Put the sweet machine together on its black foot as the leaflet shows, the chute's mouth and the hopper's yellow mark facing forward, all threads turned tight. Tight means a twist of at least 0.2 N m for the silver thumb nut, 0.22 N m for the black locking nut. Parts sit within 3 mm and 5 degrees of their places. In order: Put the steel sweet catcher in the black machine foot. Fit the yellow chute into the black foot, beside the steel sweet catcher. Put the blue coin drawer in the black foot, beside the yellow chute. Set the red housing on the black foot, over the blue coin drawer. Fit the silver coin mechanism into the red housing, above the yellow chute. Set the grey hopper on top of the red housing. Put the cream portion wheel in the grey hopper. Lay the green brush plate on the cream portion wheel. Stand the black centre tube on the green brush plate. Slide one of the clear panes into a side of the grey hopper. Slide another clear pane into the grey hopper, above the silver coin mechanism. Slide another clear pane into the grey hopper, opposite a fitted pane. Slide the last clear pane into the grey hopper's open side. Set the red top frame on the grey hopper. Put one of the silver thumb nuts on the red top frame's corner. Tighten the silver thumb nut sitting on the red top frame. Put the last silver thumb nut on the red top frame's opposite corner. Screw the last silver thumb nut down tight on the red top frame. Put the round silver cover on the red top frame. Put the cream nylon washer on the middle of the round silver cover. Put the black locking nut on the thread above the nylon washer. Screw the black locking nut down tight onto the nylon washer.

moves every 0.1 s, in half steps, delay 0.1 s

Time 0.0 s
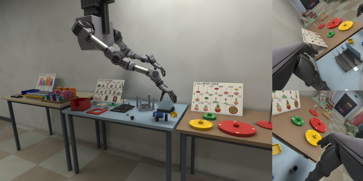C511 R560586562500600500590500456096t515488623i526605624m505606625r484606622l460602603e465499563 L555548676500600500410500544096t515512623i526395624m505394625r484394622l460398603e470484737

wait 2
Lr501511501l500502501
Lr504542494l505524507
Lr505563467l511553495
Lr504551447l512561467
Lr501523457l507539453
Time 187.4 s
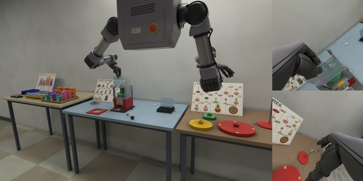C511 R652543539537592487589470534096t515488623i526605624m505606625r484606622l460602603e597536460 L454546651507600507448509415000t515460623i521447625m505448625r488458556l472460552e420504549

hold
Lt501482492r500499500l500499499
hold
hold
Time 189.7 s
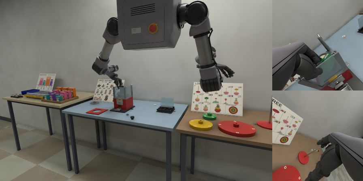C511 R652543539537592487589470534096t515488623i526605624m505606625r484606622l460602603e597536460 L454573651507600507448509415002t515463624i521445625m505446625r488457556l472459551e433514548

Lt500507500i501493500m500492500r500502504l500502504
Lt500505500i500495500m500494500r500503506l500501504
Lt500502500r500503507l500501504
L504484501t500499501r500501506l500501505
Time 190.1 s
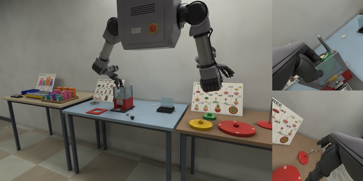C511 R652543539537592487589470534096t515488623i526605624m505606625r484606622l460602603e597536460 L454572651507600507448509415014t515468624i522439625m505439625r489460563l473461555e433514548

L510460501
L522450503l500501504
L538462503r500500501
L540480501
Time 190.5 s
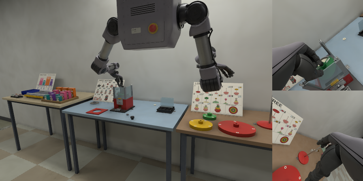C511 R652543539536592487589470534096t515488623i526605624m505606625r484606622l460602603e597536460 L458564652507600507448509415013t515467625i522439625m505439625r489460565l473462559e432514548

L522492501
hold
hold
hold
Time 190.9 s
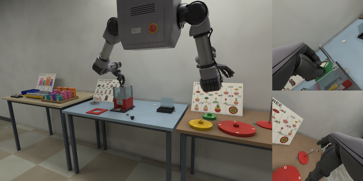C511 R652543539537592487589470534096t515488623i526605624m505606625r484606622l460602603e597536460 L461563652507600507448509415013t515467625i522439625m505439625r489460566l473462560e433515549

hold
L499500474500522500500t500503500i500498500m500498500
L497500445500544502500
L492502426500556502500i500498500m500498500
L495500419498564500500
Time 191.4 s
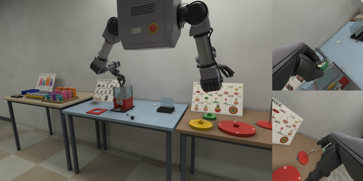C511 R652543539536592487589470534096t515488623i526605624m505606625r484606622l460602603e597536460 L461563644507600505432509427017t515469625i522437625m505437625r489460566l473462560e424510545

L495500417498566500500
L495500415498568502500
L495500417498568502500
L497500415498568500500
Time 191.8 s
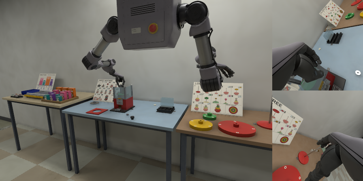C511 R652543539536592487589470534096t515488623i526605624m505606625r484606622l460602603e597536460 L460563625507600501404507473018t515470625i522437625m505437625r489460566l473462560e415502543

L495500415498568500500
L495502417498566502500
L495506417500566502500
L497518415500568500500
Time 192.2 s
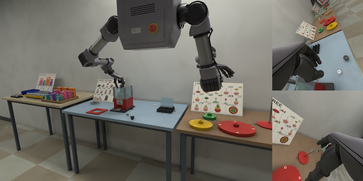C511 R652543539536592487589470534096t515488623i526605624m505606625r484606622l460602603e597536460 L459563609506600499401506515018t515470625i522437625m505437625r489460566l473462560e411498541

L495544415498566500500
L495572415500566502500
L497588415500566502500
L499592419500564502500
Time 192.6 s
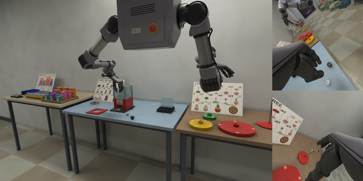C511 R652543539537592487589470534096t515488623i526605624m505606625r484606622l460602603e597536460 L457574591505600498420505559018t515470625i522437625m505437625r489460566l473462560e416509535

L499578435500552502500
L498556451500538502500
L497530473500522502500
L499510490
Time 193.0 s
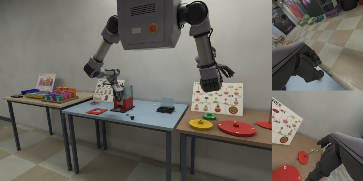C511 R653543538537592487589469534096t515488623i526605624m505606625r484606622l460602603e597536460 L457589578503600497445505583018t515470625i522437625m505437625r489460566l473462560e425519529

hold
hold
B500500499
B501502495
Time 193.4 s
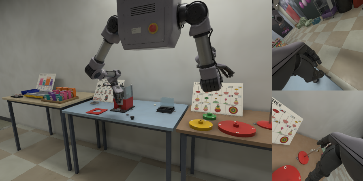C511 R652543538537592487589470534096t515488623i526605624m505606625r484606622l460602603e597536460 L457589578503600496445505584018t515470625i522437625m505437625r489460566l473462560e426520529

B502505487
B504509477
B507514467
B509517458
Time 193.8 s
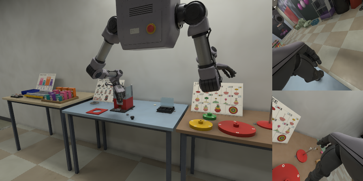C511 R654543533536592485591470528096t515488623i526605624m505606625r484606622l460602603e594536458 L462589585503600496450505587018t515470625i522437625m505437625r489460566l473462560e427520538

B510520450
B511523442
B513526436
B515529429
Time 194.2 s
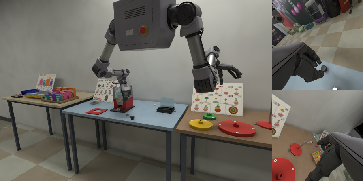C511 R656543519532592479594470513096t515488623i526605624m505606625r484606622l460602603e585536455 L475589602502600496466505594018t515470625i522437625m505437625r489460566l473462560e433520561

B516530425
B516531421
B517532418
B518533418
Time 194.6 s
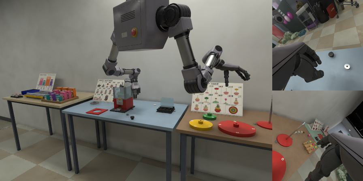C511 R655543496526592472595470488096t515488623i526605624m505606625r484606622l460602603e571536453 L501589623501600495491505599018t515470625i522437625m505437625r489460566l473462560e448520591

B518533416
B518533416
B516531421
B516530424
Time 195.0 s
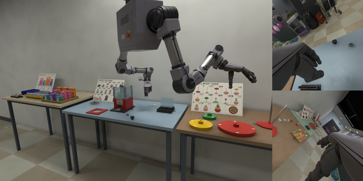C511 R650543478519592467590470468096t515488623i526605624m505606625r484606622l460602603e557536454 L527589635500600495512505599018t515470625i522437625m505437625r489460566l473462560e471520618

B515529428
B514527432
B512524440
B510521448
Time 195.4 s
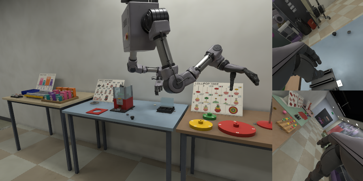C511 R642543463512592464582470451096t515488623i526605624m505606625r484606622l460602603e546536458 L553589641499600496532505595018t515470625i522437625m505437625r489460566l473462560e494520636

B509518456
B507514463
B505511473
B503507483
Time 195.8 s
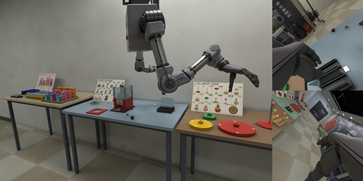C511 R636543455508592462576469442096t515488623i526605624m505606625r484606622l460602603e540536461 L567589642498600496542505590018t515470625i522437625m505437625r489460566l473462560e509520643

B502503493
hold
hold
hold
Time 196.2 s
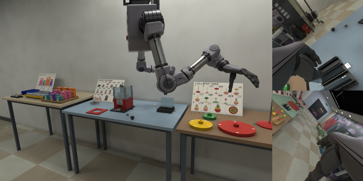C511 R635543454508592462575470441096t515488623i526605624m505606625r484606622l460602603e539536461 L569589642498600496543505590018t515470625i522437625m505437625r489460566l473462560e510520644

hold
hold
L506516499500502502500
L511534495498504502500
L511544493498504502500
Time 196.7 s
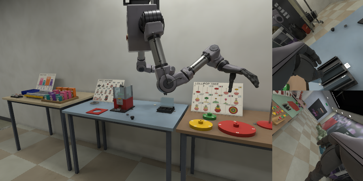C511 R635543454508592462575469441096t515488623i526605624m505606625r484606622l460602603e539536462 L570593642498600495545506589018t515470625i522437625m505437625r489460566l473462560e514522641

L504548499
L500546500
L500538500
L500522500
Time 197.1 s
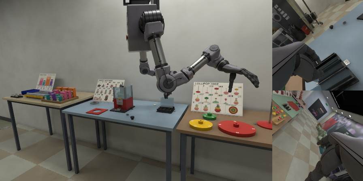C511 R635543454508592462575469441096t515488623i526605624m505606625r484606622l460602603e539536462 L571602641497600494545507589018t515470625i522437625m505437625r489460566l473462560e519526635

hold
hold
hold
hold
Lt500495500i500504500m500503500
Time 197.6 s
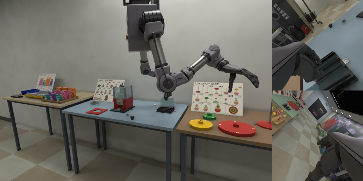C511 R635543454508592462575470441096t515488623i526605624m505606625r484606622l460602603e539536461 L571603642497600495545506589018t515470625i522437625m505437625r489460566l473462560e520527634

Lt500493500i499505500m500504500
Li499506500m500504500
Lt500494499i499506499m500505500
Lt500494500i499506500m500505501
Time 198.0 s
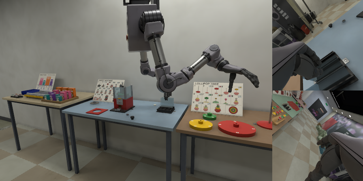C511 R635543454508592462575470441096t515488623i526605624m505606625r484606622l460602603e539536461 L571603642497600495545506589006t515463625i521443625m505441625r489460566l473462560e520527634

Lt500495500i500505500m500505500
Lt500499500i500502500m500505500
Lt501494498i500503499m500502499
Lt502485494i499507497m500505497r500499498l500500498
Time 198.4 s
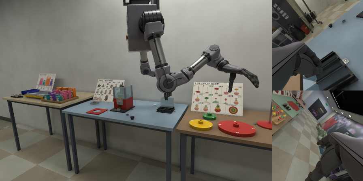C511 R635543454508592462575470441096t515488623i526605624m505606625r484606622l460602603e539536461 L571603642497600495545506589000t515461625i521446626m505446626r489460566l473462560e520527634

Lt503477491i499511496m500508495r500500497
L500486500t503476490i499512495m500510495l500500497
L502458500m500510495r500500497
L512432498500492500500i499513494r500500497l500500498
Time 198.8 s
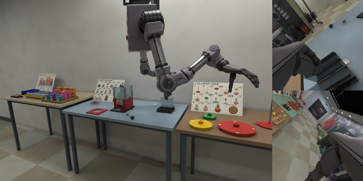C511 R635543454508592462575470441096t515488623i526605624m505606625r484606622l460602603e539536461 L571598641497600495545506589000t515459624i521446626m505446625r489460562l473462557e518525636

L531410492500478500500l500500498
L547400484498466500500r500500497l500500498
L555398481498460500500
L557398479498456502500r500499497l500499498
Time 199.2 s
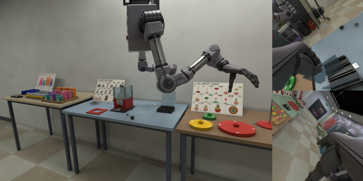C511 R635543454508592462575470441096t515488623i526605624m505606625r484606622l460602603e539536461 L579579639498600495525505597000t515459624i521446625m505446625r489460559l473462555e514517647

L561398480496456501500
L561398480496456499500
L561396480496456497500r500499499l500499498
L559396480498456500500
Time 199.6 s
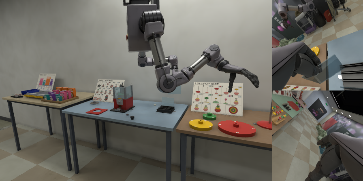C511 R635543454508592462575470441096t515488623i526605624m505606625r484606622l460602603e539536461 L592557634500600493494506600000t515458624i521446625m505446625r488459557l473461553e514505658

L559398480498456500500
L559398480496456499500r500499499l500499499
L557406481496460497500
L549420484498466498500
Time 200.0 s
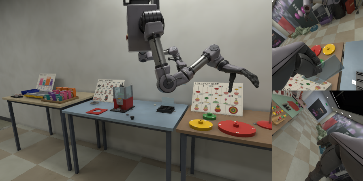C511 R635543454508592462575470441096t515488623i526605624m505606625r484606622l460602603e539536461 L606534629502600493461508592000t515458624i521446625m505446625r488457556l472460551e517496664

L536440487498474500500
L523462493498482500500
L510482497
hold
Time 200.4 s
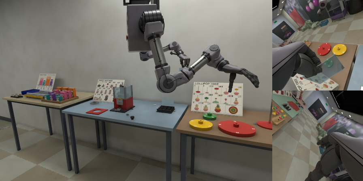C511 R635543454508592462575470441096t515488623i526605624m505606625r484606622l460602603e539536461 L609527628503600492451508587000t515458624i521446625m505446625r488457556l472460551e520495665

hold
hold
B498501502
B492503506
